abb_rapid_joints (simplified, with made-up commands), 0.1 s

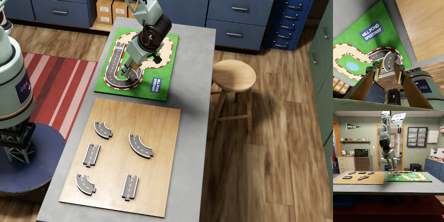R joints 2 39 111 19 54 20, 623 66 110, -37 27 -89, -60 -80 0, 44. Torso joints 155. Camera 903 -1192 1262, -6 67 -74, 99 14 5
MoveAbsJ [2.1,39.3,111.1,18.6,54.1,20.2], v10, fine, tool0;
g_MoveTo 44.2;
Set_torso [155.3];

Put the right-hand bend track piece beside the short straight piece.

MoveAbsJ [-1.0,40.2,108.7,15.0,56.4,17.1], v150, fine, tool0;
g_MoveTo 34.7;
